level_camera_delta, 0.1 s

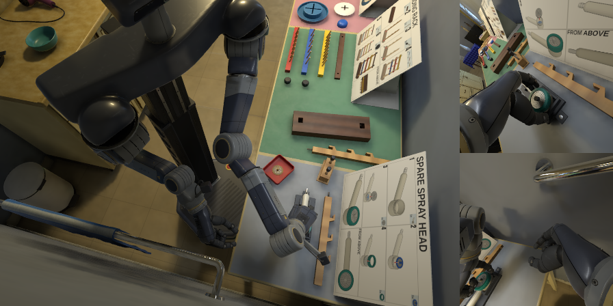R -57 850 147, 75 64 -13, -18 1 -98, 10, tips 15 29 124, 15 65 126, 7 43 74, -10 40 66, -22 39 59. L 170 956 198, 1 100 0, -61 0 -79, 64, tips 15 -7 125, 24 -86 125, 6 -86 125, -10 -41 66, -21 -39 60. Base. Camera 1009, -7 89 45, 100 8 0

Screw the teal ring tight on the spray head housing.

R499500501500500500499t500500500i500499500m500500500r500500500l500500500 L499499500500501501499t500499500i500501500m500501500r500500500l500500500 B500500500
